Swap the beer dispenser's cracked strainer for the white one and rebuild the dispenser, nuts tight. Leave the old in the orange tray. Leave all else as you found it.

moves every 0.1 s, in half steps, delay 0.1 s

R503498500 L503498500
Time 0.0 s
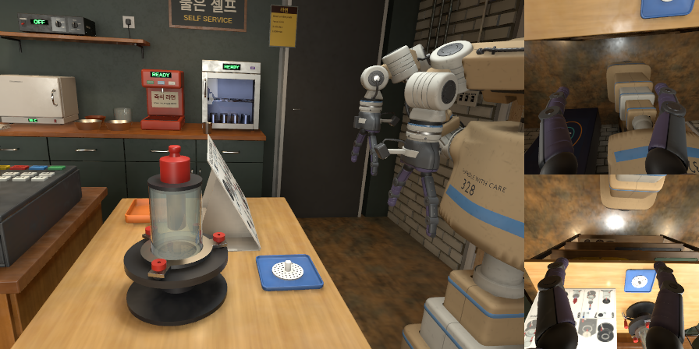C516 R575556489500600500510500401126t500426646i500574647e617484530 L575561409500600500489500599126t500575646i500426647e627489384

R503494500 L503494500
R503488500e490496497 L503486500e498492504
R503476500e487488499 L503476500e498480504
R503466500e486478498 L503466500e498470504
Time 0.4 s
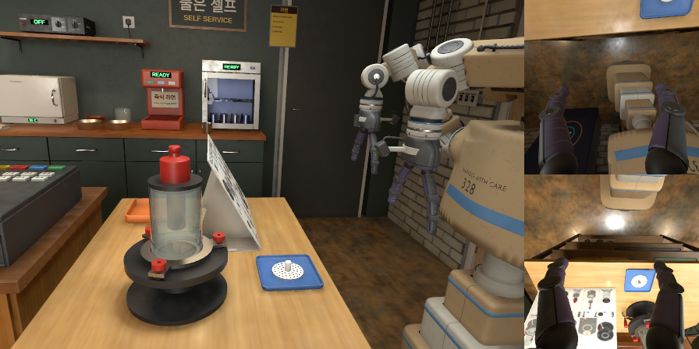C516 R575554489500600500510500401126t500426646i500574647e617484530 L575559409500600500490500599126t500575646i500426647e627488384

R504456502e489470495 L503458500e499464506
R504448502e493466493 L503448500e500458510
R503444500e497464485 L504442502e503456515
R503448500e496464488 L504446502e501456512
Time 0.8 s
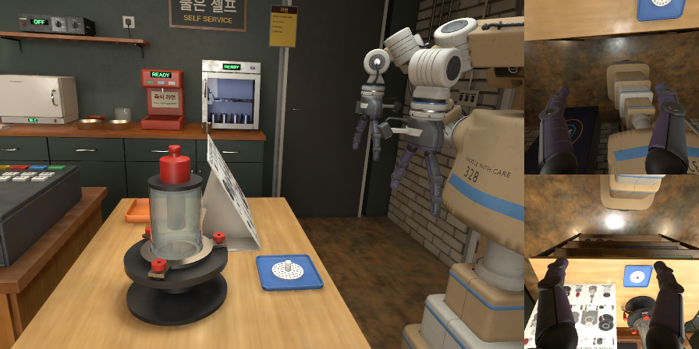C516 R575544490500600500510500401126t500426646i500574647e615477530 L575549409500600500489500599126t500575646i500426647e627480385

R503452500e496464491 L503452500e499458508
R503454500e495464493 L502454499e497460507
R503460500e495464496 L503458500e498462504
R503458500e497462495 L503458500e498460504
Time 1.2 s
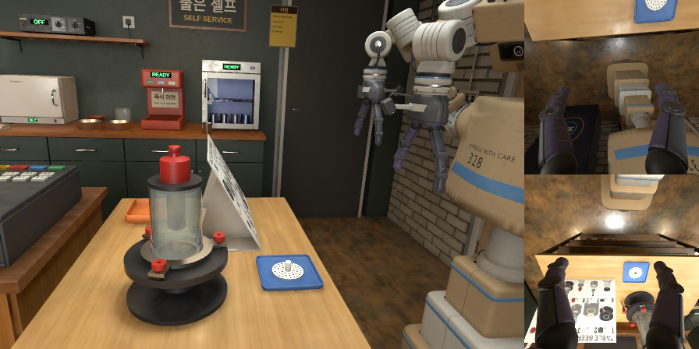C516 R575534489500600500510500401126t500426646i500574647e614469528 L575539409500600500489500599126t500575646i500426647e628470386

R503454500e498460494 L503456500e498460504
R503452500e498458494 L503452500e499458506
R503454500e499458496 L503452500e497458507
R504456502e499460496 L503456500e496460505
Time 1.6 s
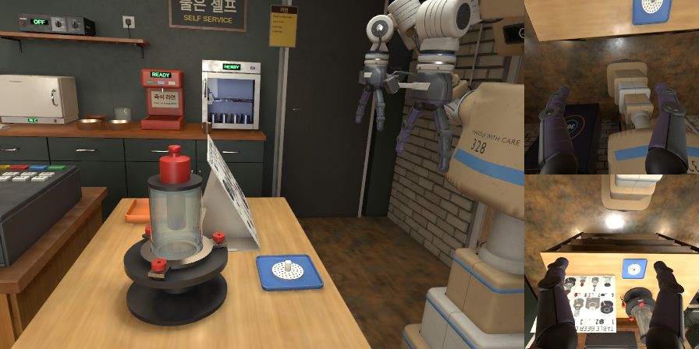C516 R575525489500600500510500401126t500426646i500574647e614460528 L575530409500600500490500599126t500575646i500426647e628460387

R504454502e499460496 L503454500e498460504
R503456500e499460496 L503456500e498460504
R503454500e498458494 L503454500e499458506
R503454500e498460494 L504454502e496458505
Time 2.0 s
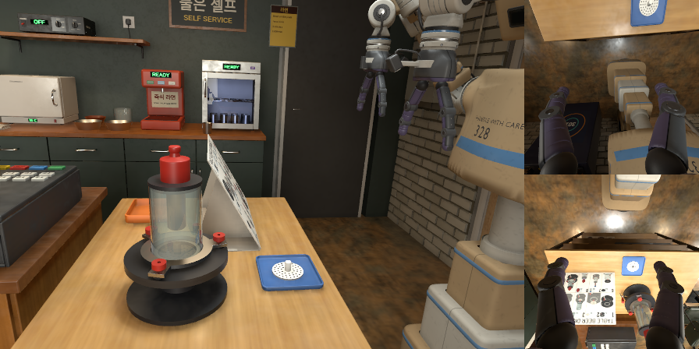C516 R575516489500600500510500401126t500426646i500574647e615451528 L575521409500600500490500599126t500575646i500426647e629451387

R503454500e499458496 L504452502e496458505
R503454500e499458496 L503454500e498458504
R504456502e499458496 L504456499e498458504
R503460500e496462498 L503460500e497460502
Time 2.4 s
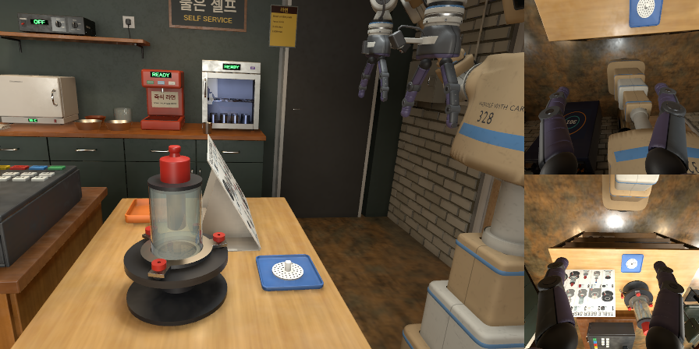C516 R575506489500600500510500401126t500426646i500574647e615441527 L575511409500600500489500599126t500575646i500426647e629442387

R503470500e491468501 L503468500e493466497
R503480500e493480500 L503478500e494478499
hold
hold
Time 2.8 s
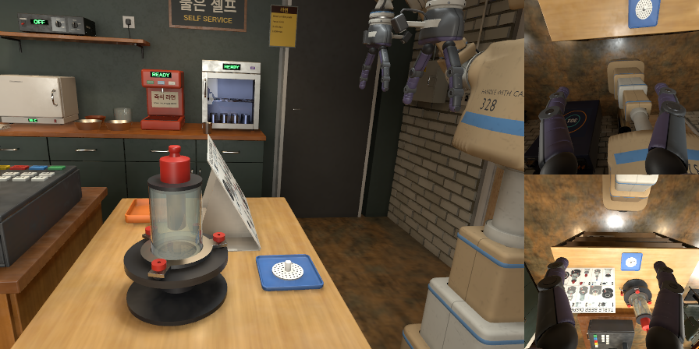C516 R575501489500600500510500401126t500426646i500574647e614434528 L575506409500600500489500599126t500575646i500426647e628434387

R506496501
hold
hold
hold
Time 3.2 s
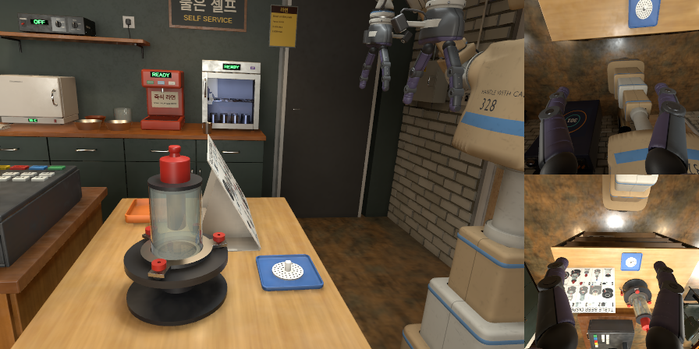C516 R575501489500600500510500401126t500426646i500574647e614434528 L575506409500600500489500599126t500575646i500426647e629434387

B500501497
B501503490
B502505483
B502506476
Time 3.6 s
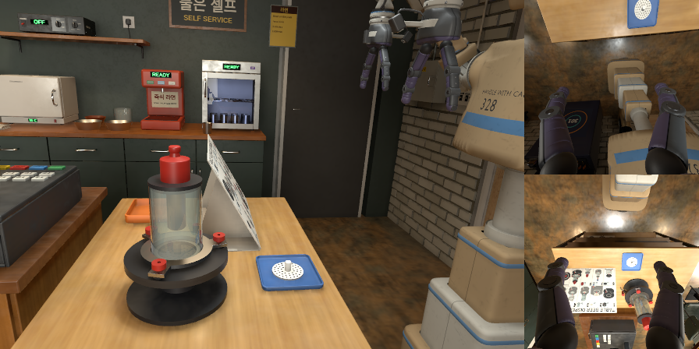C516 R575501491500600500508500400126t500426646i500574647e615434528 L574506410500600500491500600126t500575646i500426647e628434387

B503508470
B504510463
B505512456
B505514450
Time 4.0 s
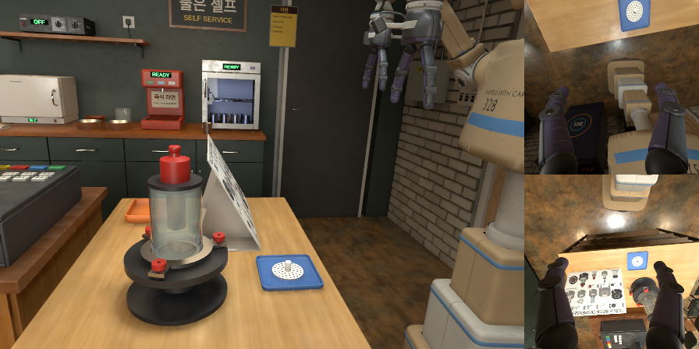C516 R577501496500600500499500400126t500426646i500574647e619434530 L568506416500600500501500600126t500575646i500426647e620434388

B506515445
B507517439
B507518434
B508519429
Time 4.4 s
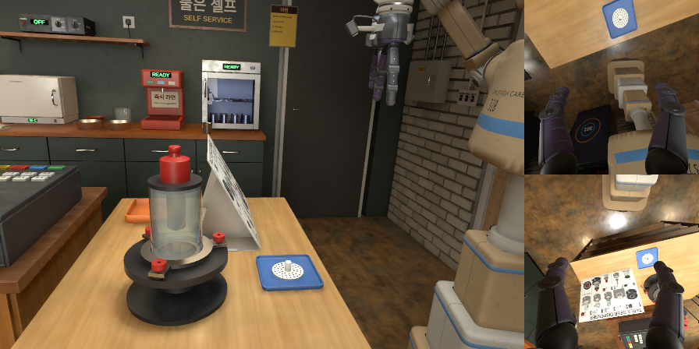C516 R582501505500600500482500402126t500426646i500574647e629434531 L559506428500600500518500598126t500575646i500426647e606434391

B508520426
B509521421
B509522419
B509523417
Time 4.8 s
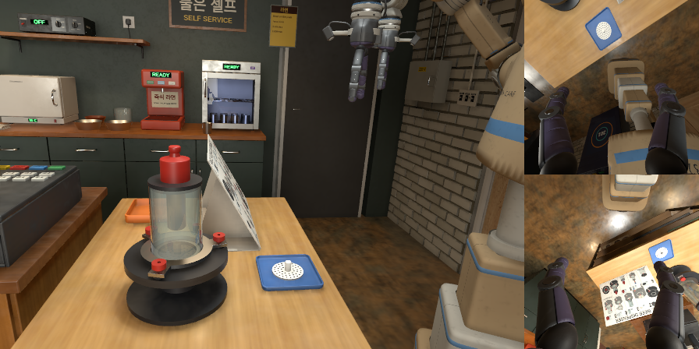C516 R590501516500600500461500408126t500426646i500574647e641434531 L551506445500600500539500592126t500575646i500426647e589434399

B510523414
L503498498 B510522416
B510524413
B510524414
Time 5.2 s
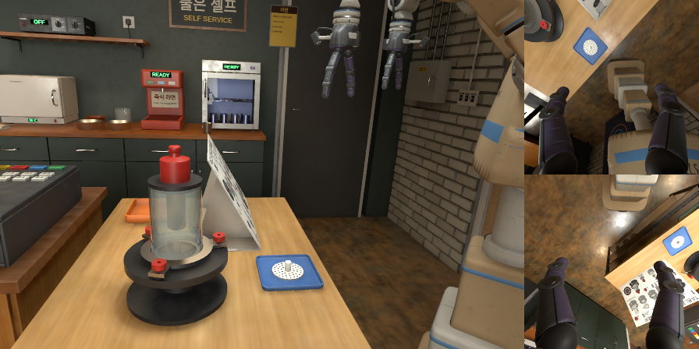C516 R602501525500600500439500421126t500426646i500574647e655434527 L546506467500600500561500579126t500575646i500426647e572434412

B510523415
B510523414
B510522416
B509521420
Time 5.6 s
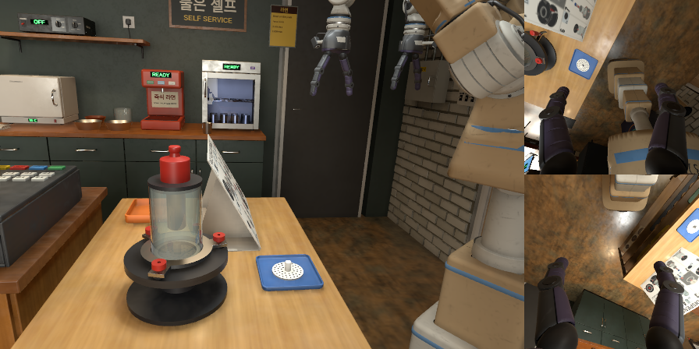C516 R615501531500600500421500439126t500426646i500574647e668434520 L547506489500600500579500561126t500575646i500426647e558434430

B509521422
B508521425
B507519431
B507518435
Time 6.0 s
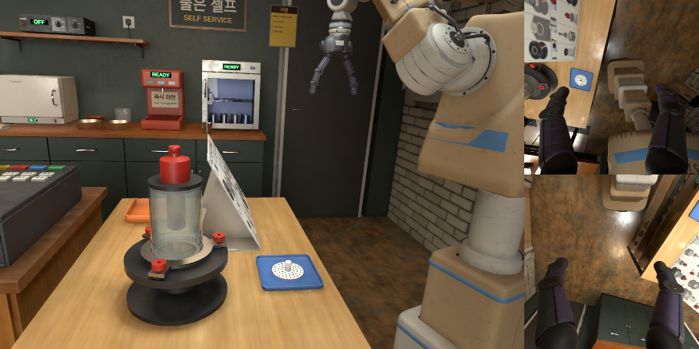C516 R629501534500600500409500459126t500426646i500574647e678434511 L553506508500600500591500542126t500575646i500426647e550434448

R503498498 B507516441
B506515444
B505513450
B505512457
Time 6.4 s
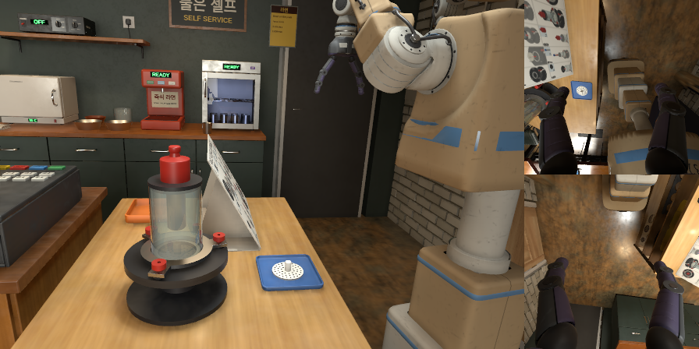C516 R640501534500600500403500475126t500426646i500574647e683434502 L560506521500600500597500525126t500575646i500426647e547434464

B504510463
B503508470
B502507477
B502505484
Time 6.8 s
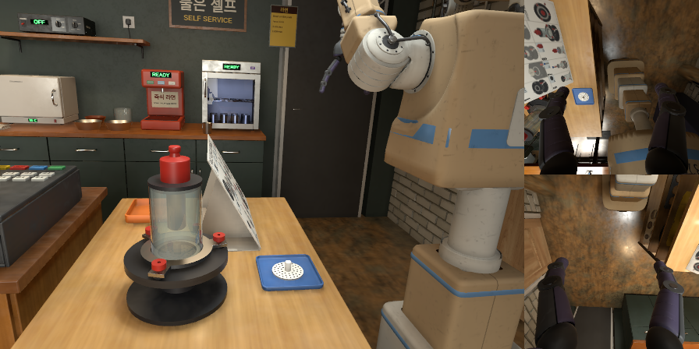C516 R646501533500600500401500485126t500426646i500574647e686434496 L565506529500600500599500515126t500575646i500426647e546434473

B501502492
hold
hold
hold
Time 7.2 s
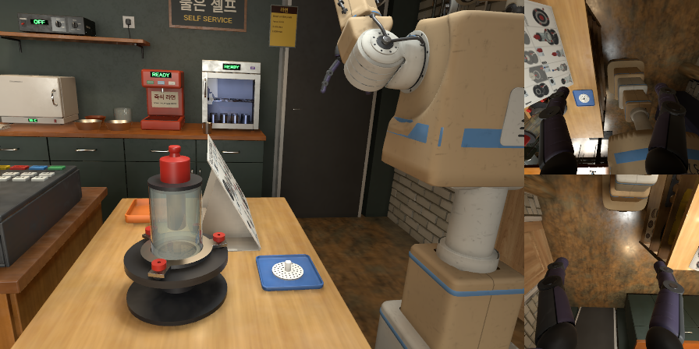C516 R647501533500600500401500487126t500426646i500574647e687434494 L566506530500600500599500513126t500575646i500426647e546434476

hold
hold
L492514486500486500500t500489500i500511500
L485532471497468500500t500488500i500512500
L473554455496448498500t500489500i500511500
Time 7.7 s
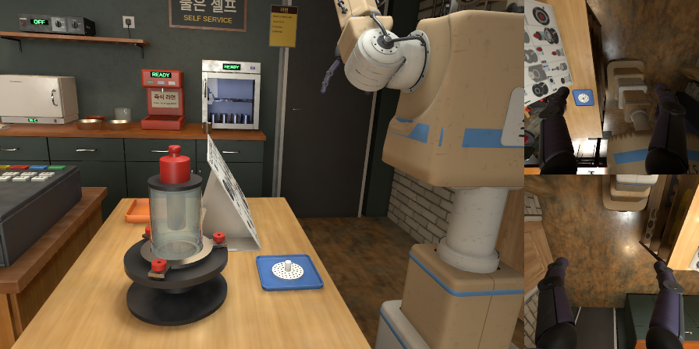C516 R647501533500600500401500487126t500426646i500574647e687434494 L566507529500600500599500517126t500572646i500429647e544434476

L463572443496432498500t500493499i500510499e410532497
L455584439496422498500t500494500i500511500e408538491
L455588439495418496500t500494500i500511500
L456590441497414495500t500494500i500512500
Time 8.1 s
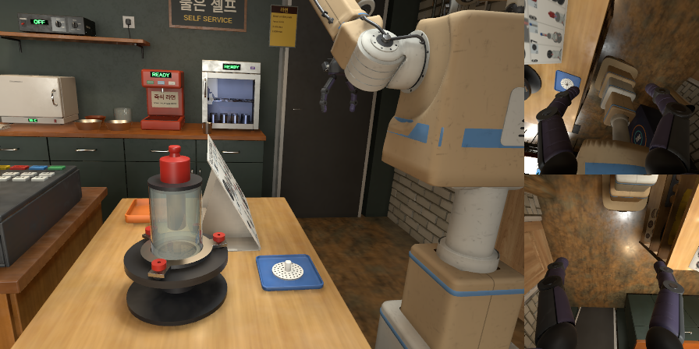C516 R647501533500600500401500487126t500426646i500574647e687434494 L558522519502600498581500559098t500559646i500444647e526441475

L457590445497416495500t500493500i500512500
L456592448498414497500t500493500i500512500
L456594451498412497500t500492500i500512500
L458592451499412498500t500492500i500512500
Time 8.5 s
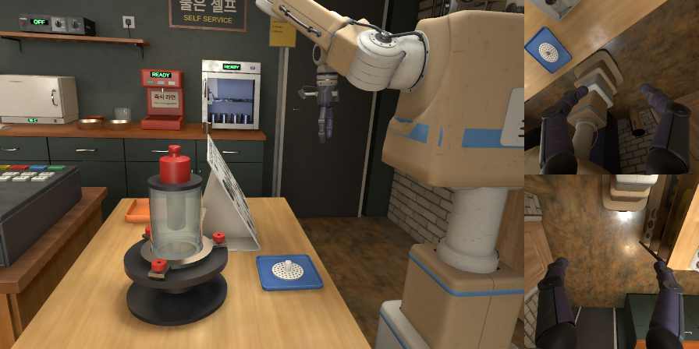C516 R647501533500600500401500487126t500426646i500574647e687434494 L548542508507600498530500595076t500550646i500458647e507455472

L458594451500410497500t500492500i500512500
L461590452502412499500t500492500i500505500
L462590453502412499500t500489500i500505500e457580467
L464588452500412500500t500488500i500502500e463580465
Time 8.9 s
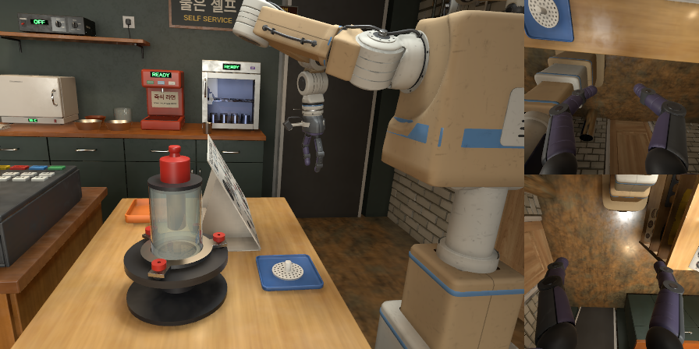C516 R647501533500600500401500487126t500426646i500574647e687434494 L539563498509600503466500594053t500541646i500471647e495470466

L464582452500414500500t500496499i500508498e471574462
L463578450501414502500t500482495i500529489e473568458
L463576450501414502500t500494499i500508498
L466568451498418501500t500483496i500516494
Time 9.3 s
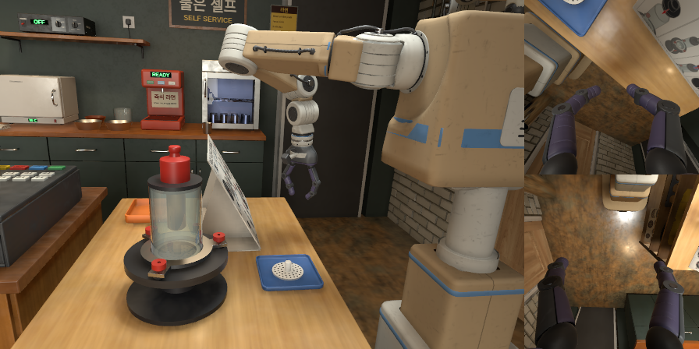C516 R647501533500600500401500487126t500426646i500574647e687434494 L530582488505600508416500554031t500528645i500481644e488487457

L466558448498422501500t500506502i500483505e486540456
L465538446498424501500t500507502
L462518446498426501500i500484505
L459496441497424500500
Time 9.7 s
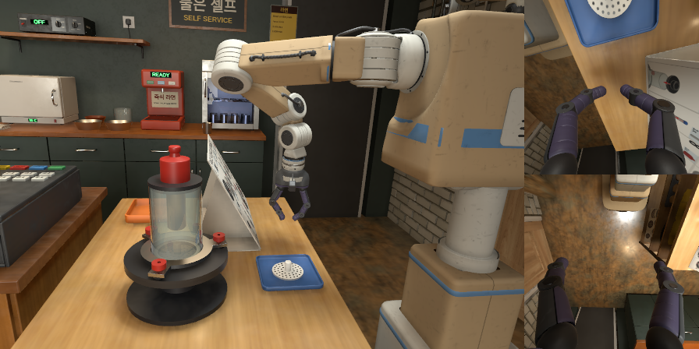C516 R647501533500600500401500487126t500426646i500574647e687434494 L522595478500600508400500498028t500524645i500480645e484495448

L454480434497420500500
L447466427497418500500
L439456420496416498500
L435450418495420496500
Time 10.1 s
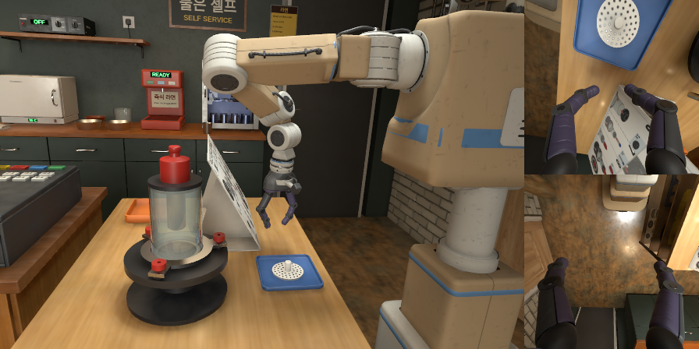C516 R647501533500600500401500487126t500426646i500574647e687434494 L511592464497600505418500443037t500527646i500474647e482493428

L435448418497424495500
Re496502501 L436446423497434495500e536472392
L439448430496442498500e534452420
L449456445496456498500e527452447
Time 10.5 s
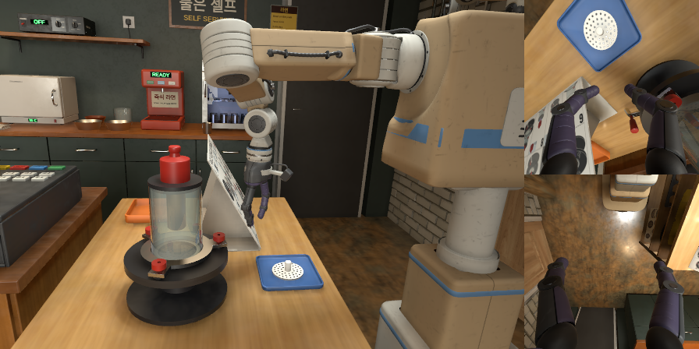C516 R647501532500600500401500487126t500426646i500574647e687434495 L498582447499600501460501408037t500527646i500474647e488489400

L466468465499472498500e519468475
L483484483500486500500e509482491
L495492493
hold
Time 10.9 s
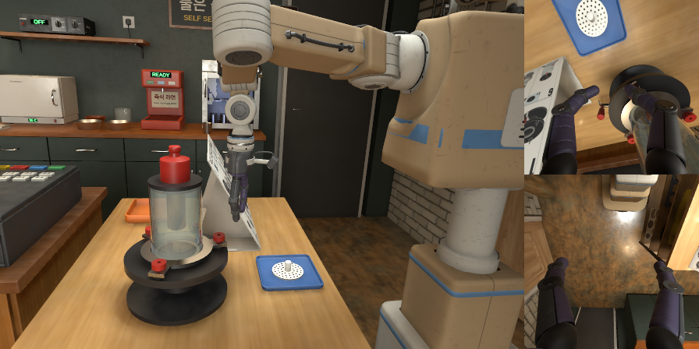C516 R647501533500600500401500487126t500426646i500574647e687434495 L489575439500600500483500401037t500527646i500474647e492482392

hold
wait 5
L503496498
L503494498
hold
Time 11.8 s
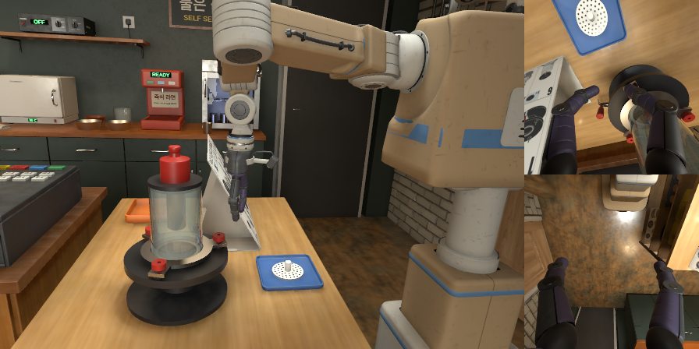C516 R647501533500600500401500487126t500426646i500574647e687434495 L489575439500600500483500401037t500527646i500474647e492481391

hold
hold
L483510480500512500500
L465522461500524500500
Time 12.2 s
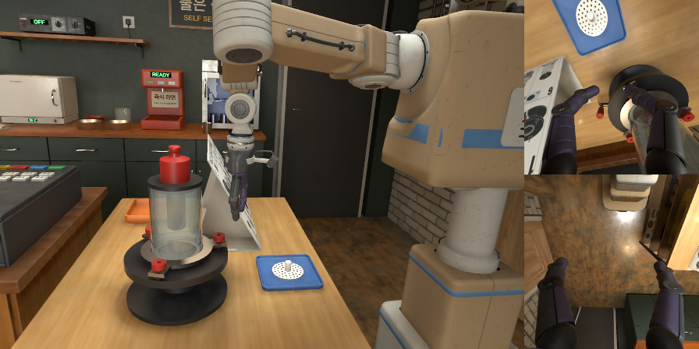C516 R647501533500600500401500487126t500426646i500574647e687434495 L489575439500600500482500402037t500527646i500474647e492481391

L454528452500530500500
L455530453498530501500
L474526470500518503500
L493520490
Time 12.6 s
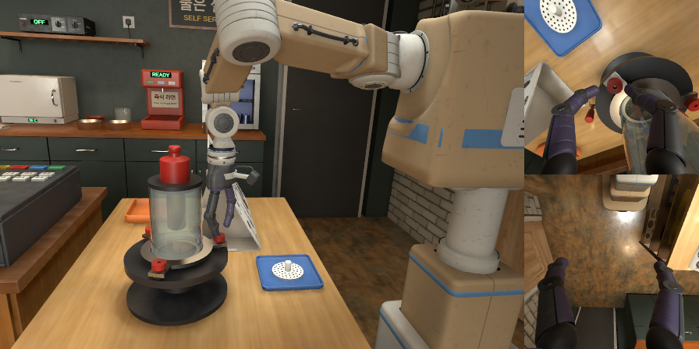C516 R647501532500600500401500487126t500426646i500574647e687434495 L479582429501600499462499407038t500527646i500474647e494481388

L502516499
L503510498500500500500
L503504498
hold
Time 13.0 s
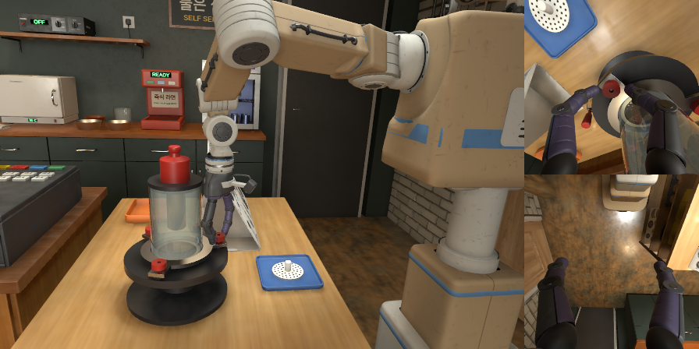C516 R647501533500600500401500487126t500426646i500574647e687434495 L479585429500600499462500408038t500527646i500474647e494482389

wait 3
Lt500496500i500505500
hold
Lt500496500i500505500
Lt500496500i500505500
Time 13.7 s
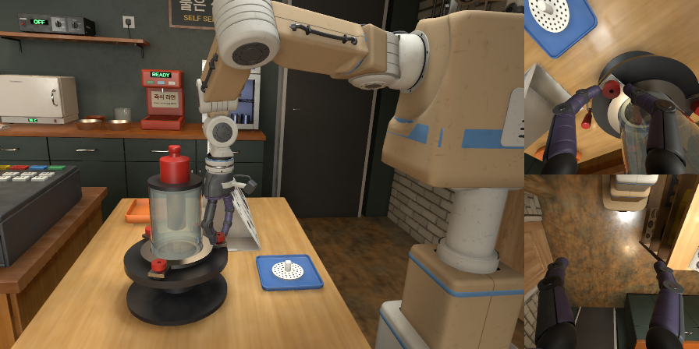C516 R647501533500600500401500487126t500426646i500574647e687434495 L479585429500600500462500408032t500525646i500477647e494482389

Lt500496500i500505500
Lt500496501i500501500
Lt500495499i500510497
Lt500481492i500530486
L502498499t500469482i500546470
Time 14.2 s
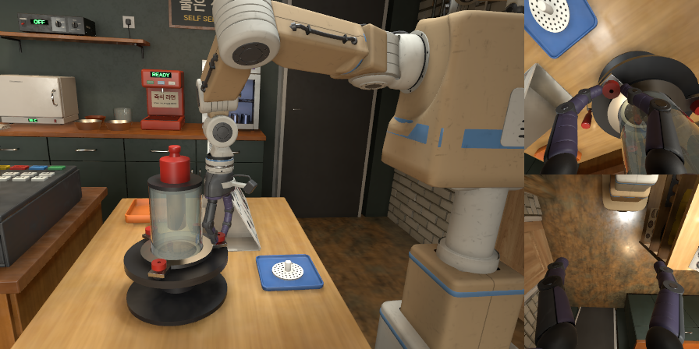C516 R647501533500600500401500487126t500426646i500574647e687434495 L479585429500600500462500408025t500521646i500479647e494482389

Lt500466479i500549464
L500496500501490502500t500466480i500549465
L498496501501474502500e503510493
L497496502501450502500
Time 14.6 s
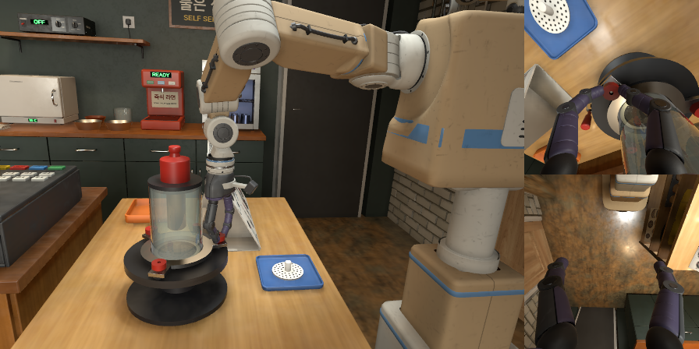C516 R647501532500600500401500487126t500426646i500574647e687434495 L480586429500600500464500407019t500517644i500482646e494482389

L496496501501426502500
L496496501501412502500
L496496501501406502500e502514496
L494496499498402501500
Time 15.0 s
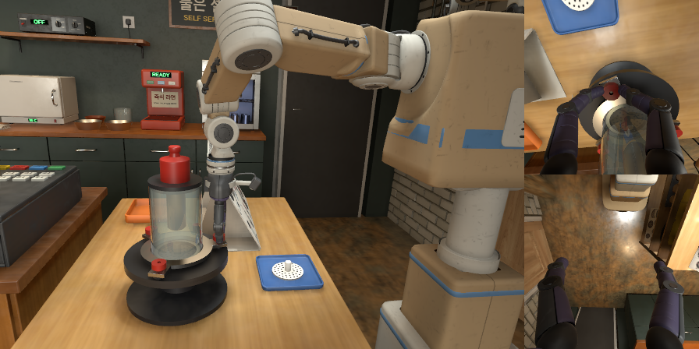C516 R647501533500600500401500487126t500426646i500574647e686434495 L480586429500600500510500401019t500517644i500482646e494484388

L496496498498406501500
L495496496500406503500e504514492
L497496495501406502500
L497496495501424502500
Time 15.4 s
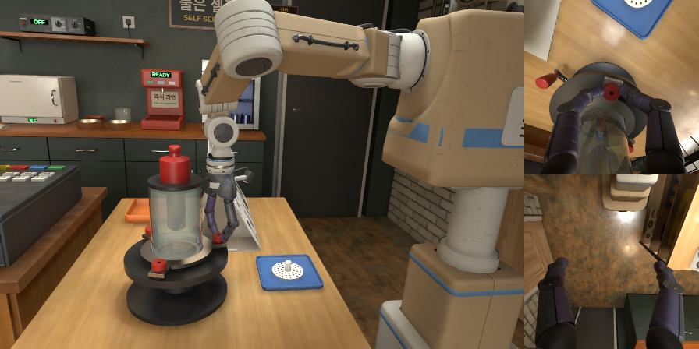C516 R647501533500600500401500487126t500426646i500574647e687434495 L480586430500600500571500430019t500518645i500482646e495487387

L498496494498460501500
hold
hold
hold
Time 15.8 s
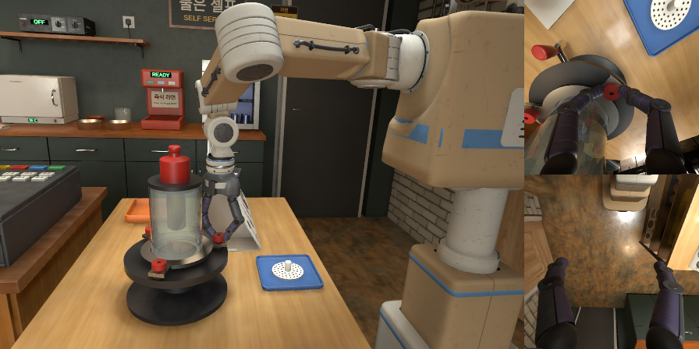C516 R647501533500600500401500487126t500426646i500574647e687434494 L479586430500600500591500459019t500518645i500482646e495488387

L503496498500500500500
hold
hold
hold
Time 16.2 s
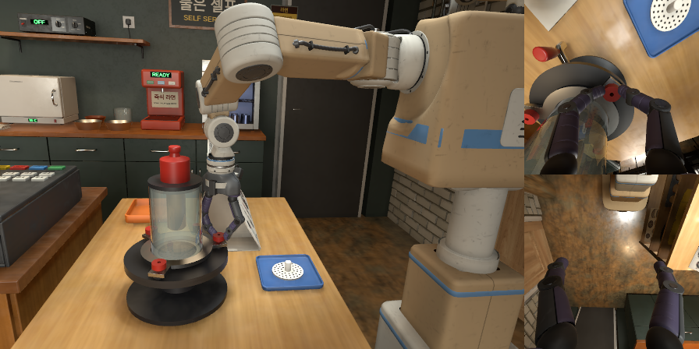C516 R647501533500600500401500487126t500426646i500574647e687434494 L480586431500600500591500459017t500517644i500484645e495488387

Lt500470483i500543471
Lt500486494i500522490
Lt500501500i500500501
Lt500503500i500498500
L501498494t500503500i500497500
hold
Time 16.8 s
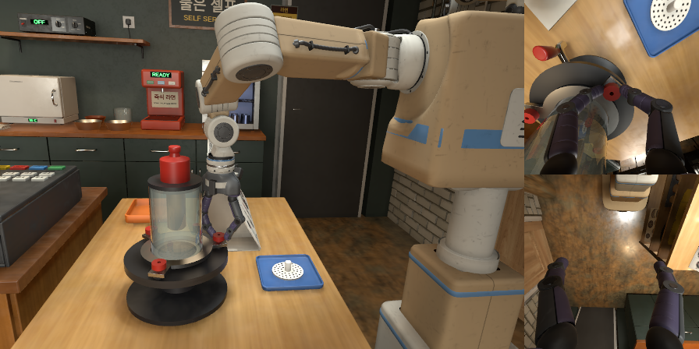C516 R647501533500600500401500487126t500426646i500574647e687434494 L479586430500600500591500459023t500520645i500481646e495488387

hold
L498496494498526504500
L492496489496564505500
L489496488495586506500
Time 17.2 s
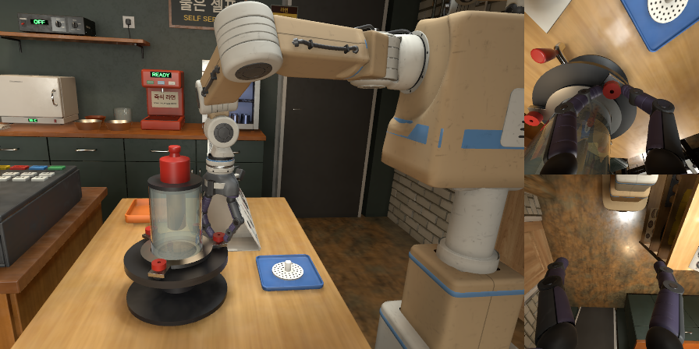C516 R647501533500600500401500487126t500426646i500574647e687434495 L479586429499600499585501447026t500522645i500479646e495487387

L489496491493592507500e498490501
L487494506495566506500
L484496523498528501500i500499500
L496498529502506496500t500501501i500498500
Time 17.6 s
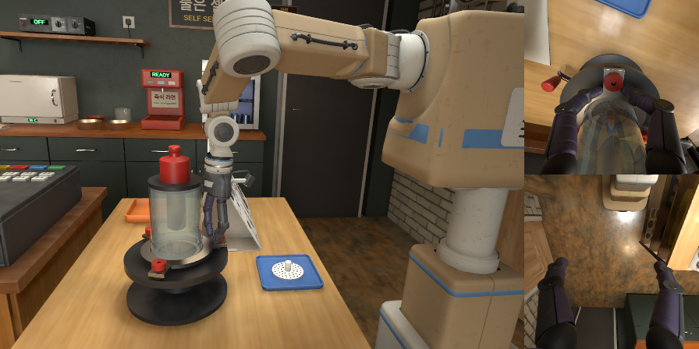C516 R647501532500600500401500487126t500426646i500574647e687434495 L475585429494600497545500411027t500522645i500479646e494485388

L516496526506500491500
L528496529508500490500
L532498536t500491498
L531498503t500487497
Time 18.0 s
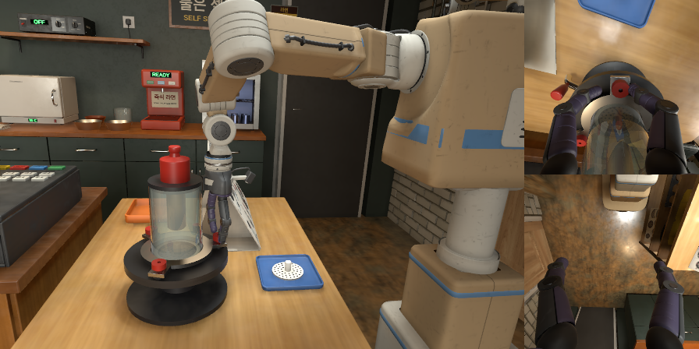C516 R647501532500600500401500487126t500426646i500574647e687434495 L478585433500600499544499410039t500533647i500477646e492486391

L527498444t500484497e537494448
L509496425500498503500t500489497
L489496446499498506500t500499500
L478498462492498513500t500504501
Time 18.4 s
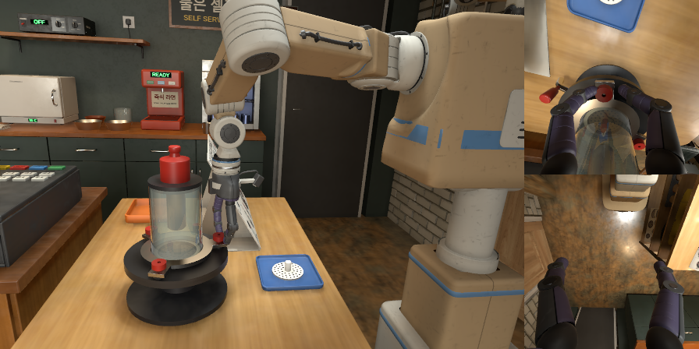C516 R647501533500600500401500487126t500426646i500574647e686434494 L482585426498600500544501410034t500517644i500467648e497485384

L476500466487498519500t500505502i500514498
L479498505491498511500t500504501i500517497
L479496561502500496500i500515497
L493496573507500485500i500502500
